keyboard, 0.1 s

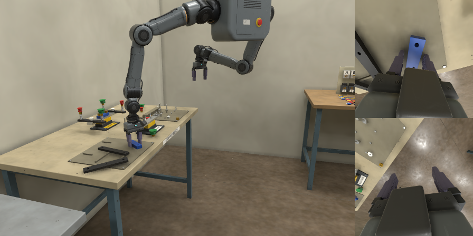R 160 273 1991, 0 100 0, 83 0 55, 94. L -247 528 1347, -1 100 0, 80 0 60, 51. Base. Camera 544, -1 28 96, 100 3 0

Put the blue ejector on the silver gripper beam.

L> x33
